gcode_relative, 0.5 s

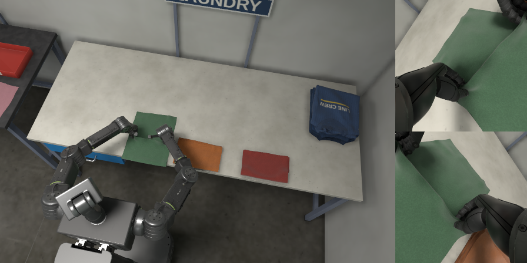R 601 -97 840, -33 -6 -94, 93 17 -34, 3, tips 12 32 104, 18 48 105, 3 47 105, -11 47 102, -24 48 92. L 600 95 841, -33 6 -94, -93 16 34, 2, tips 13 -33 105, 18 -48 106, 3 -46 105, -11 -45 102, -23 -48 92. Base. Camera -109 -393 2467, 45 6 -89, 18 -98 2

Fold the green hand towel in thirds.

T1 G91 G1 X12.0 Y1.5 Z8.8 A0.0 B0.0 C0.0 S19.7
T1 M100 (thumb) 0.2 -7.5 0.0
T1 M100 (index) 0.1 7.8 -0.1
T1 M100 (middle) 0.0 7.4 -0.1
T1 M100 (ring) 0.0 8.5 0.0
T1 M100 (little) 0.2 9.3 -0.1
T2 G91 G1 X12.4 Y-1.8 Z9.3 A0.0 B0.0 C0.0 S20.1
T2 M100 (thumb) -0.3 8.0 -0.1
T2 M100 (index) 0.6 -8.4 -0.1
T2 M100 (middle) 0.0 -8.0 -0.2
T2 M100 (ring) 0.0 -9.8 0.0
T2 M100 (little) 0.2 -8.3 0.1
